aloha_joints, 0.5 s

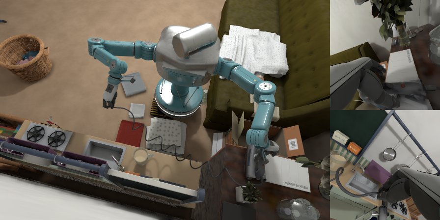R joints 141 76 -86 129 66 -87 65, 589 -338 857, 20 -5 -98, 95 -23 20, 2, tips 16 36 126, 22 51 126, 4 53 124. L joints -31 140 65 61 74 -114 134, 678 484 879, 23 15 -96, 52 -85 0, 80, tips 16 1 124, 21 -94 126, 4 -94 125. Torso joints 6. Camera 1023 14 1798, -46 -6 -89, -23 97 5
[-0.539, 2.438, 1.131, 1.072, 1.295, -1.994, 2.330, 0.84, 0.016, 0.001, 0.124, 0.021, -0.094, 0.126, 0.004, -0.094, 0.125, 2.456, 1.320, -1.499, 2.259, 1.152, -1.518, 1.138, 0.02, 0.016, 0.036, 0.126, 0.022, 0.051, 0.126, 0.004, 0.053, 0.124, 0.006]

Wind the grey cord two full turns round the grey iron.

[-0.366, 2.232, 1.141, 1.343, 1.252, -1.758, 1.795, 0.83, 0.016, 0.001, 0.124, 0.021, -0.094, 0.126, 0.004, -0.095, 0.125, 2.457, 1.319, -1.498, 2.260, 1.153, -1.520, 1.138, 0.00, 0.019, 0.070, 0.111, 0.019, 0.030, 0.117, 0.005, 0.048, 0.121, 0.006]
